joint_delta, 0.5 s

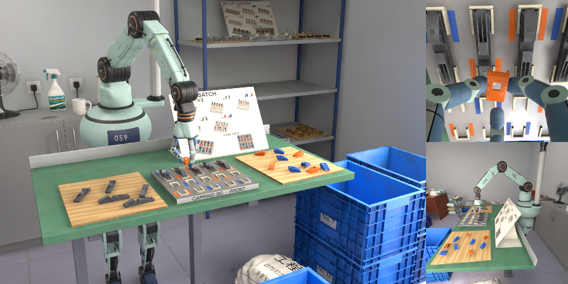R joints -12 47 85 -1 43 -46, 562 118 84, 1 1 -100, 52 85 1, 32, tips 0 -19 147, 15 11 147, -29 17 146. Torso joints 311. Base. Camera 1956 -429 603, -87 41 -29, 43 90 -1

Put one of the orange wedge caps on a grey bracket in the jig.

R516515501494483443485t500505498i495494497m500500500 B500500500
